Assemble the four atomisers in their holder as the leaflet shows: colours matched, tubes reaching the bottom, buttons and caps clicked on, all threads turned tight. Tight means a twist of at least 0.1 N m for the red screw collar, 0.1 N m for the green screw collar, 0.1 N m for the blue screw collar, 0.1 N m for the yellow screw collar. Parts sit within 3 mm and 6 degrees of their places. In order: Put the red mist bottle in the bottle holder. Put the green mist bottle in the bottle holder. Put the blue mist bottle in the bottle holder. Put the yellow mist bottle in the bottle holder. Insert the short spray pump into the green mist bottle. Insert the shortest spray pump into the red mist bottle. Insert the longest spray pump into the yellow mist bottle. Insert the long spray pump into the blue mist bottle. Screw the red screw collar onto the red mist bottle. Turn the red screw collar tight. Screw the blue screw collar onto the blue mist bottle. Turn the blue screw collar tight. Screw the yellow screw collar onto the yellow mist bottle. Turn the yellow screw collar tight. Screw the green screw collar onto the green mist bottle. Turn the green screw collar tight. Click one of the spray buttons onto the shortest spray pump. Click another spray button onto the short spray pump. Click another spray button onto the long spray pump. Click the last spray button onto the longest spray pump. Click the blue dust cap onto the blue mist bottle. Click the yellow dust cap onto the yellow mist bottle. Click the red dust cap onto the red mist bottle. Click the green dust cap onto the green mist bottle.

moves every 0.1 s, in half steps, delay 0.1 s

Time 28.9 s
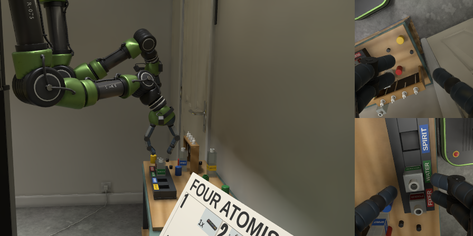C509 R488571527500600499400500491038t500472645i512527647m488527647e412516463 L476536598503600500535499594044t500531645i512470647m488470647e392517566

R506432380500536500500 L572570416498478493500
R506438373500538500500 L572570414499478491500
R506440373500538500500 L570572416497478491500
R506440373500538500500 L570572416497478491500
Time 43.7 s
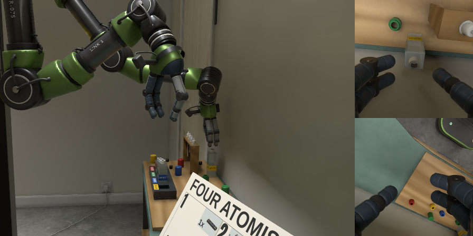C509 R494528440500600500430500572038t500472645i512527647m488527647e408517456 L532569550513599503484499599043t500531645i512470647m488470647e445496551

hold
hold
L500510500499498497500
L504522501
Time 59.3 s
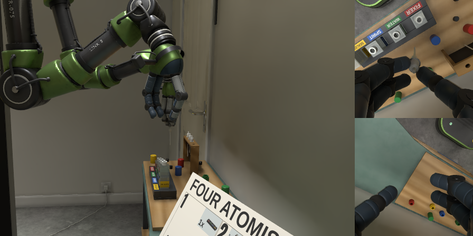C509 R494528440500600500430500572038t500472645i512527647m488527647e408517456 L495550536501600501547499588005t500511645i512488646m488490646e410514555

L475544479
hold
hold
hold
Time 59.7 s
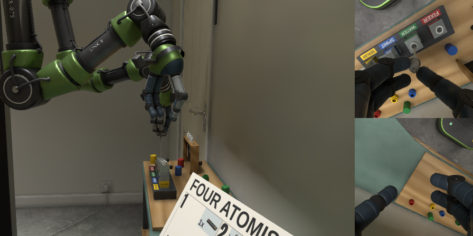C509 R494528440500600500430500572038t500472645i512527647m488527647e408517456 L489558530500600501545500589005t500511645i512488646m488490646e406515555

hold
L500502500497500501500
L504506501497500503500
L504510501
L502512501
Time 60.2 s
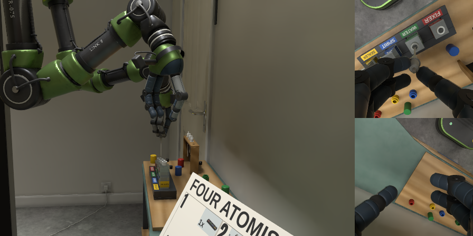C509 R494528440500600500430500572038t500472645i512527647m488527647e408517456 L489558530499600499545501589005t500511645i512488646m488490646e406514555

L498516499
L497516501
L497512501
L497506501
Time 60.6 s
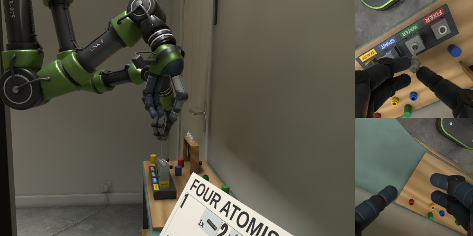C509 R494528440500600500430500572038t500472645i512527647m488527647e408517456 L490561530498600499545502589005t500511645i512488646m488490646e407514555

hold
hold
hold
L497510501
L497522501
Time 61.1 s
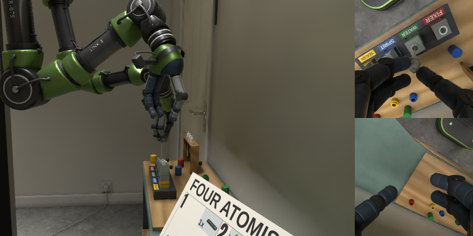C509 R494528440500600500430500572038t500472645i512527647m488527647e408517456 L490562530498600499545502589005t500511645i512488646m488490646e407514555

L497534501
L497540501
L497544501
L497546501
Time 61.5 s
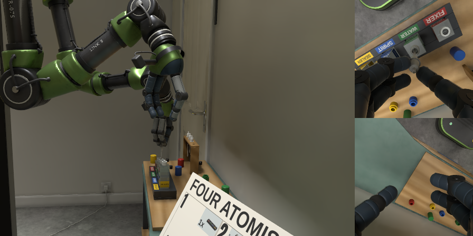C509 R494528440500600500430500572038t500472645i512527647m488527647e408517456 L490566530498600499545502589005t500511645i512488646m488490646e406514555

L497542501
L497536501
L498528499
L498522499
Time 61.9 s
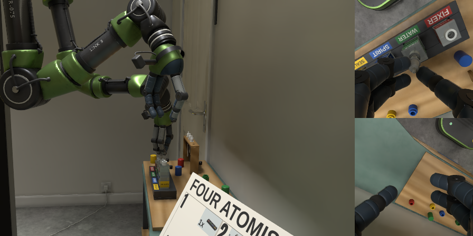C509 R494528440500600500430500572038t500472645i512527647m488527647e408517456 L490575530498600499545502589005t500511645i512488646m488490646e406515555

L498514499
hold
hold
hold
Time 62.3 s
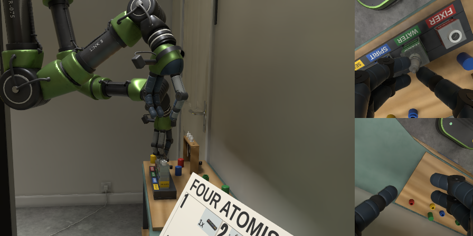C509 R494528440500600500430500572038t500472645i512527647m488527647e408517456 L490578530498600499545502589005t500511645i512488646m488490646e407514555

Li500502500
Lt500499500i500501500
Lt500501500i500499500m500499500
Lt500502500i500498500m500497500
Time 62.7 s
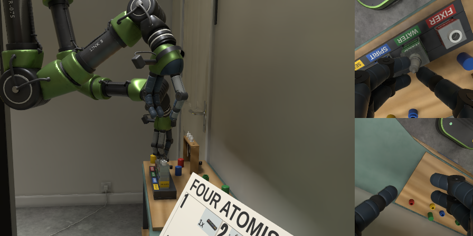C509 R494528440500600500430500572038t500472645i512527647m488527647e408517456 L490578530498600499545502589005t500511645i512488647m488490646e407514555

Lt500504500i500496500m500496500
Lt500505500i500496500m500495500
Li500498500m500496500
Lt500503500i500499500m500497500
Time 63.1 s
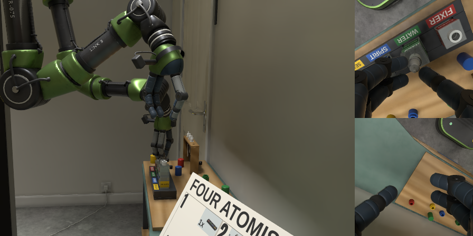C509 R494528440500600500430500572038t500472645i512527647m488527647e408517456 L490578530498600499545502589011t500514645i512485647m488487646e407514555

L497496501
L499476502
L500454506500502500500
L509434524500512500500
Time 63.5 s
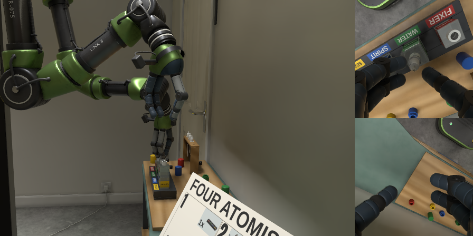C509 R494528440500600500430500572038t500472645i512527647m488527647e408517456 L490577530498600499545502589017t500518645i512483647m488483646e406514555

L521430545501524498500
L536444575501536498500
L549464600501544498500
L556480617501546498500
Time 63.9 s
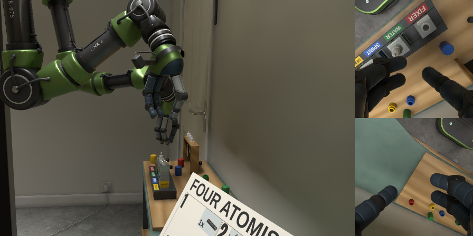C509 R494528440500600500430500572038t500472645i512527647m488527647e408517456 L494565538499600499558502581018t500518645i512483647m488483646e405515557

L559486622501546498500
L559488620501546496500
L560488619501546496500
L556488613501544496500
